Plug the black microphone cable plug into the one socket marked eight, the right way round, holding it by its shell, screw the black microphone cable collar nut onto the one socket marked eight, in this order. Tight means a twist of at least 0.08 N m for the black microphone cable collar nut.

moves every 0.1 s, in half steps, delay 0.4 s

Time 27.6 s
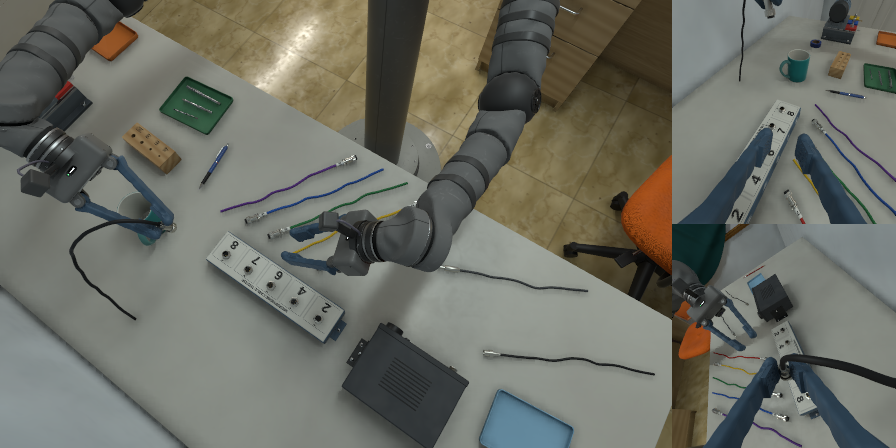C570 R422660307565563458430528435013e394635414 L469685306420559514527513595030e568660364

R511594507498540516500
R512582509497546520500
R516570510495552523500
R518560512494554525500
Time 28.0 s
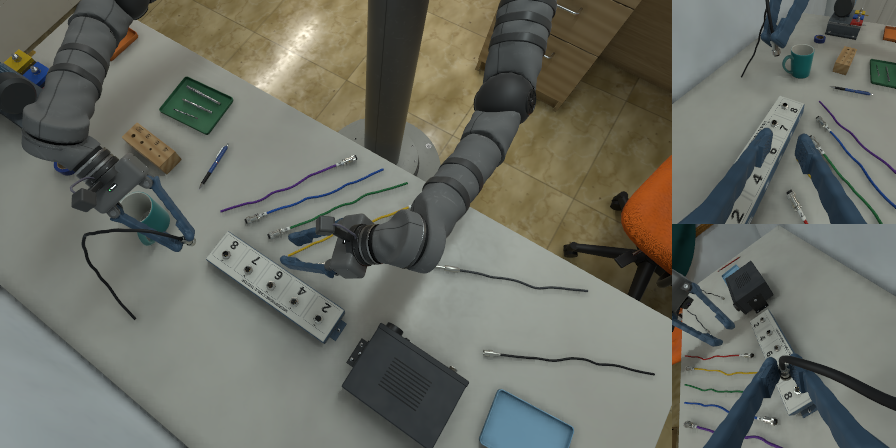C570 R422678307557567452422525442013e390643421 L468687305421560513526514596030e566661365

R520554513492554525500
R518552510492552525500
R515550507491546521500
R510550502493532513500
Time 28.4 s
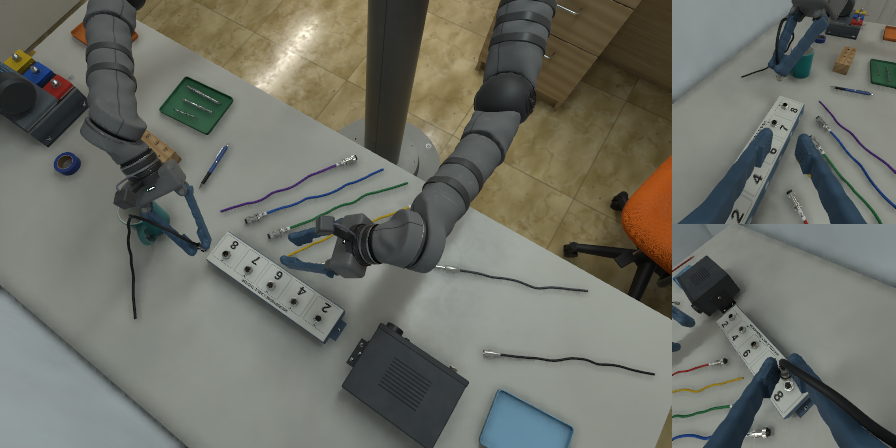C570 R424693308533572439407514466013e387646429 L468687305421560513526514596030e566661365

R504544501
R502530500497508503500
hold
hold
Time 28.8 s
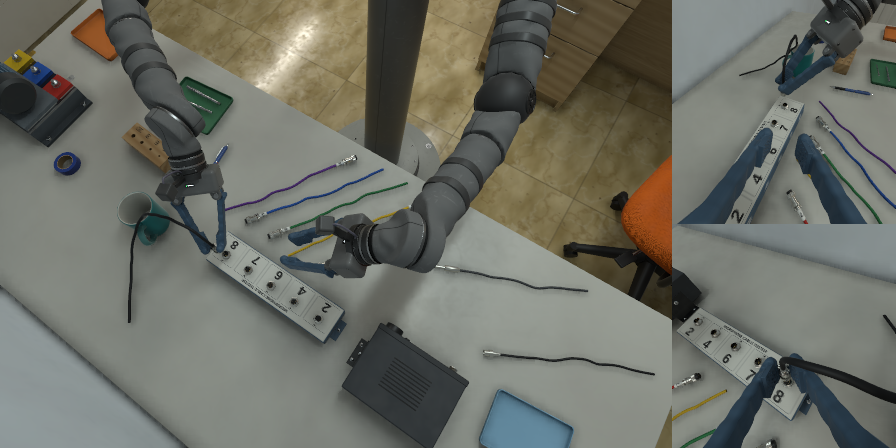C570 R427701310509573432401502489013e387648431 L468687305421560513526514596030e566661365

hold
hold
hold
hold
